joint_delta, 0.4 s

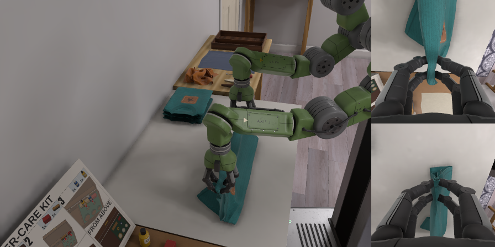R joints -14 -33 74 64 129 137 -23, 417 -113 133, -3 0 -100, -97 26 3, 2, tips 18 -1 147, 18 17 146, -18 12 146, -18 -5 147. L joints 11 -9 67 45 48 -131 22, 511 283 139, -2 0 -100, -97 25 2, 3, tips 19 10 144, 18 -10 144, -18 -11 144, -18 8 144. Torso joints 773. Base. Camera 538 1052 916, 8 -82 -57, -100 -6 -5

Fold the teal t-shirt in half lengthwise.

R519564458452524478498498t500533475i500452466m500453465r500545461 L489556442470471543483497t500472482i500540470m500541470r500460469
